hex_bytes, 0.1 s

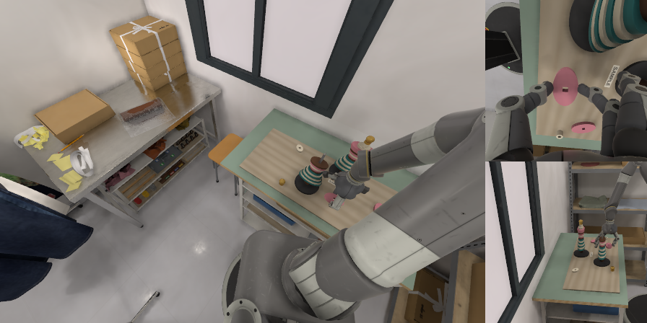R 408 768 325, 1 100 1, 49 -1 87, 45, tips 0 -36 175, 30 100 174, 0 32 177, -30 100 174. Base. Camera 869, 0 83 56, 100 0 0

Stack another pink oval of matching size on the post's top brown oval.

82A83569480F80E87CCE1800800800800800800800800800800800800800800800
